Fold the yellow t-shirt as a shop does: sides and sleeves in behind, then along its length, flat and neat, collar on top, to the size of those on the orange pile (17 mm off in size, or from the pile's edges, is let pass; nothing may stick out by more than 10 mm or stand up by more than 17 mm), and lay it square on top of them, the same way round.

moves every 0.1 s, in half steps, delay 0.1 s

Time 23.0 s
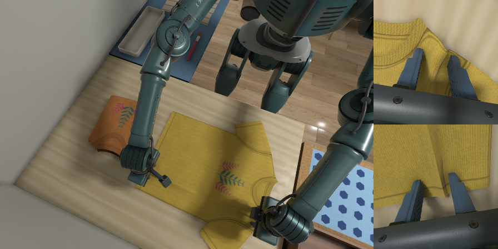C567 R474672275500600500463500407035e493593343 L561672240500600500463500407035e603597299

R500508500
R500508500502500499494 L499510498500500500495
hold
R501508502500500500495 L500508500500502500495
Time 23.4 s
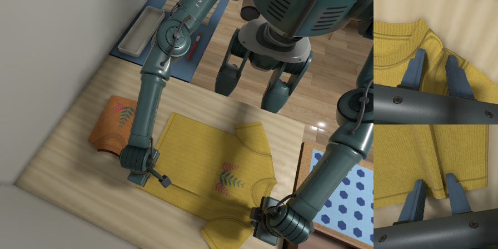C567 R474672275500600500463500407029e493593343 L561672240500600500463500407030e603597299

hold
R498510501502500499495 L499508498500500500494
hold
R501508502501500502495 L498508501500500500495
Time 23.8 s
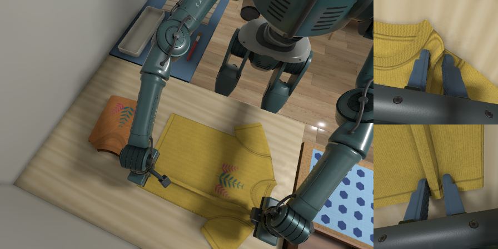C567 R474672275501600500463500407020e493593343 L561672240500600500463500407019e603597299

hold
R500510500502500499495 L500508500500500500495
hold
R501508502500500500497
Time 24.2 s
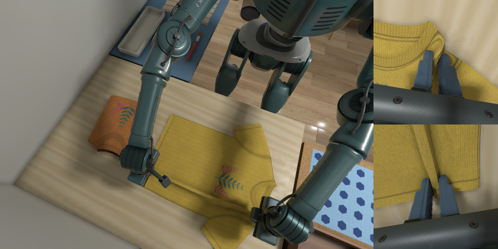C567 R474672275500600500462500407011e493593343 L561672240500600500463500407010e603597299

hold
R500510503502500499497 L500508500502500499497
hold
hold
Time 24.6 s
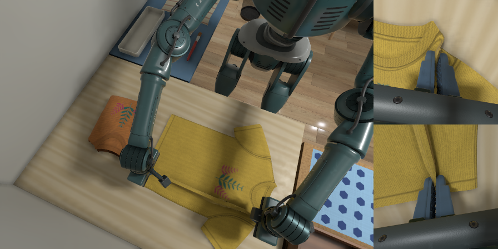C567 R474672275500600500462500407003e493593343 L561672240500600500463500407005e602598300

R501508502
hold
R501510502500498500490
L500510500
